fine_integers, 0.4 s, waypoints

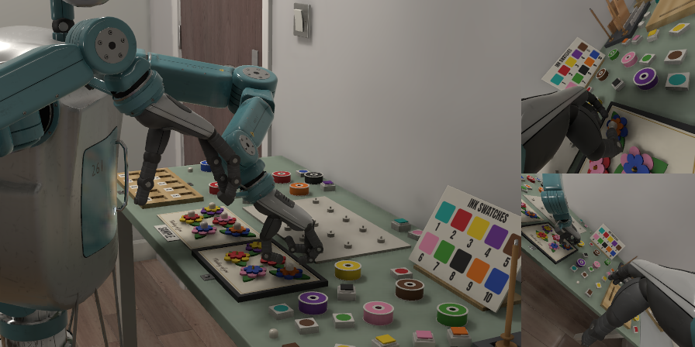R 361 -324 263, 0 0 -100, 86 50 0, 96, tips 15 -12 123, 21 106 124, 4 106 125. L 480 8 30, 0 0 -100, -100 0 0, 13, tips 17 -27 107, 17 -67 108, 6 -43 74. Base. Camera 562 -1302 564, -10 96 -27, 99 10 0
36125,-32428,26337,15649,27228,40,9600,1502,-1202,12307,2122,10563,12425,404,10632,12533,47956,786,2972,22163,-22223,-29,1317,1711,-2696,10662,1722,-6688,10788,648,-4338,7388,0,0,0

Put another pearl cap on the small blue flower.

36124,-32429,26337,15649,27228,40,9600,1500,-1198,12308,2123,10560,12426,403,10630,12534,47932,-2488,6529,19908,-24229,22,1356,1736,-2630,10670,1726,-6702,10713,648,-4345,7349,4,1,0
